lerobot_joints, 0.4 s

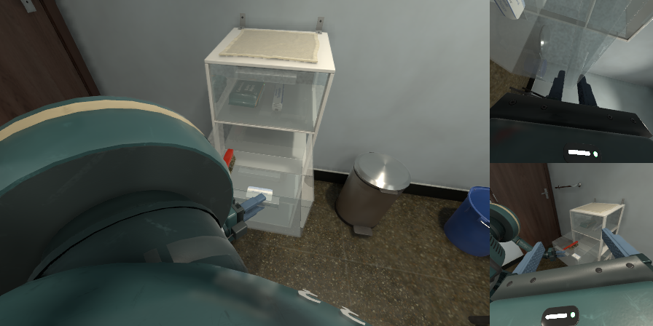R joints 47 32 -19 113 -66 67 -39, 412 -48 559, -2 100 -7, 99 3 13, 110. L joints -53 39 -5 119 -109 -38 49, 306 338 184, 100 6 -6, 6 2 100, 25. Torso joints 196. Camera 75 68 679, 40 59 -70, 83 -56 0
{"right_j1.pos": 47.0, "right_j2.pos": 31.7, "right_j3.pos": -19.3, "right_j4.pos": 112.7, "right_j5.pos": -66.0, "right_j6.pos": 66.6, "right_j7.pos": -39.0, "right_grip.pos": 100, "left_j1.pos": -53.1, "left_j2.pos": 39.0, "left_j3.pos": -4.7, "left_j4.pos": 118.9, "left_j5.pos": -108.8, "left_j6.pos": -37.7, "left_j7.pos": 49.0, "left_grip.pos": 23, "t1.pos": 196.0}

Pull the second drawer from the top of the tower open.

{"right_j1.pos": 47.0, "right_j2.pos": 31.7, "right_j3.pos": -19.3, "right_j4.pos": 112.7, "right_j5.pos": -66.0, "right_j6.pos": 66.5, "right_j7.pos": -39.0, "right_grip.pos": 100, "left_j1.pos": -54.4, "left_j2.pos": 38.0, "left_j3.pos": -4.2, "left_j4.pos": 120.0, "left_j5.pos": -107.3, "left_j6.pos": -36.1, "left_j7.pos": 46.3, "left_grip.pos": 0, "t1.pos": 196.1}
